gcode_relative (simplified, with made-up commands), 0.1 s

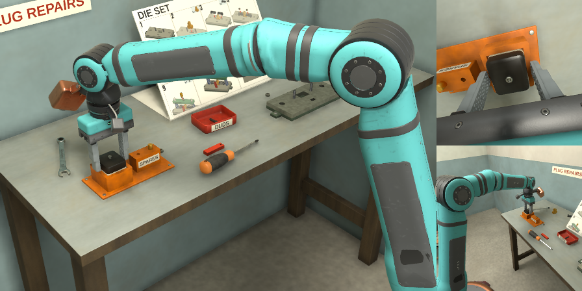R 679 398 61, 0 0 -100, -14 99 0, 61. Base. Camera -375 789 801, 71 -46 -54, -54 -84 0

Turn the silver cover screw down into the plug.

G91 G1 X-0.1 Y0.0 Z4.1
